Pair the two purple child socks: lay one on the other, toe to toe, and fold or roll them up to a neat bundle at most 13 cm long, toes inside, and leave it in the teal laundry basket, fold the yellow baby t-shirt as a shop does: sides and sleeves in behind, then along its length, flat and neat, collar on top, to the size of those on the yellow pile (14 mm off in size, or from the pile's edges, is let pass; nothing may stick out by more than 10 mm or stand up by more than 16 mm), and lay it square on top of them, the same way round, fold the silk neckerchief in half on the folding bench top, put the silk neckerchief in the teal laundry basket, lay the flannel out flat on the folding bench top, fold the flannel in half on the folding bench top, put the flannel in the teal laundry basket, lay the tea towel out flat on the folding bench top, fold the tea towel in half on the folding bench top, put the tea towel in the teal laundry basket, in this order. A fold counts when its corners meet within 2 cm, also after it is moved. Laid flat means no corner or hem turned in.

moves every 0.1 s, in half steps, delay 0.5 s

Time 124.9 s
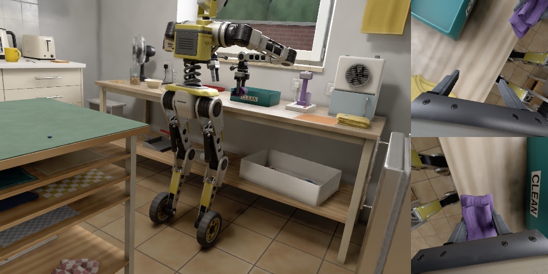C516 R562561733500600500554500584049e614502683 L523552767520597487469494405088e441500789

R534494534
R539496540
R546498545502500499500
R553498550503500497500
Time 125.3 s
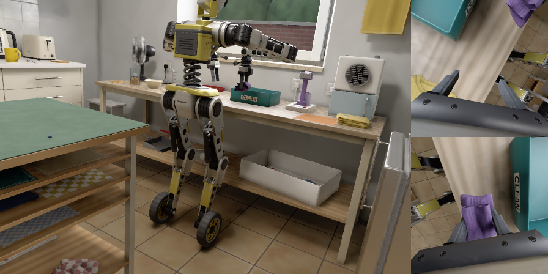C516 R567555738500600500554500584049e614498684 L523552767520597487469494405088e441500789

R555498553
R558498556504500499500e494488518
R561498556504500499500
R561498556505500496500
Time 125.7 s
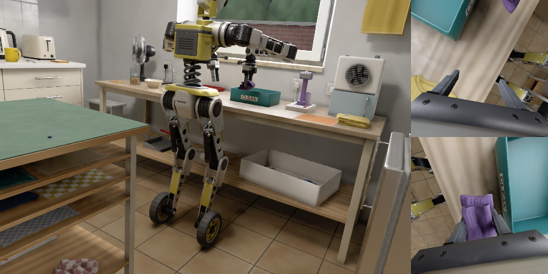C516 R575554747500600500554500584049e614497686 L523552767520597487469494405088e441500789

R561500556505500496500
R557500554
R553498550503500497500
R549498545505500496500
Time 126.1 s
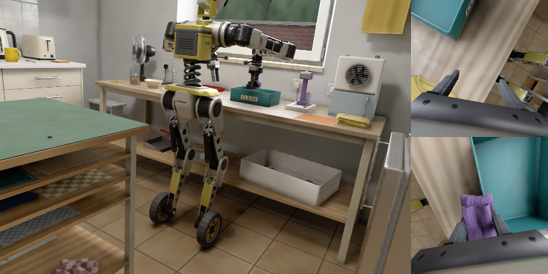C516 R588554758501600502554497584049e613495690 L523552767520597487469494405088e441500789

R542498540
R534498534503500497500
R526500528503500497500
R520506520503500497500
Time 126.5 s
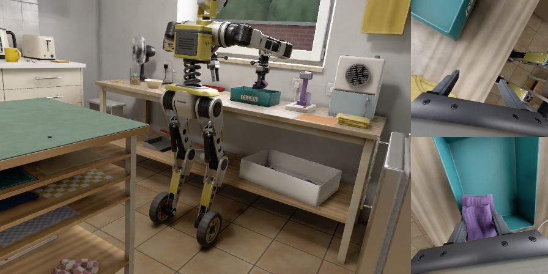C516 R600554770503600504554495584049e609495696 L523552767520597487469494405088e441500789

R513514515503500497500
R512524514
R512532514503500497500
R512540514
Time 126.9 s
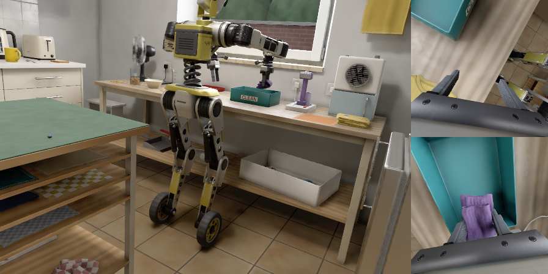C516 R608553777505600506553492584049e605494702 L523552767520597487469494405088e441500789

R510548512504500499500
R509552511
R509552511
R508550509502500499500
